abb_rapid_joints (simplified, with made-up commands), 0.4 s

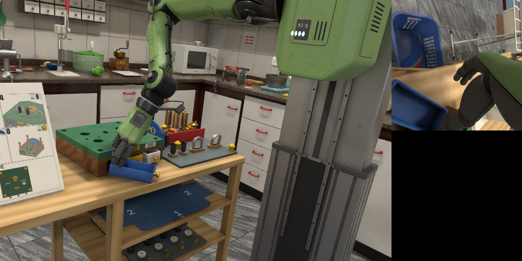R joints -61 88 128 -47 43, 271 -402 898, -2 -54 -84, 82 47 -32, 71, tips 15 4 124, 24 90 125, 7 90 125, -10 40 66. Torso joints 798. Base. Camera 748 283 1225, -71 -64 -28, -69 72 12
MoveAbsJ [-60.6,87.8,128.3,-46.8,42.7], v10, fine, tool0;
g_MoveTo 70.9;
Set_thumb [15.0,3.8,124.0];
Set_index [24.0,89.6,125.4];
Set_middle [6.8,89.8,125.2];
Set_ring [-9.8,40.0,65.7];
Set_torso [798.5];
Set_base [0.0,0.0,0.0];

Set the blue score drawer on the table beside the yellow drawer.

g_MoveTo 71.2;
Set_thumb [14.8,3.2,124.0];
Set_index [24.0,89.4,125.5];
Set_middle [6.3,89.5,125.2];
Set_ring [-9.8,40.0,65.8];
Set_base [-33.5,0.2,0.4];
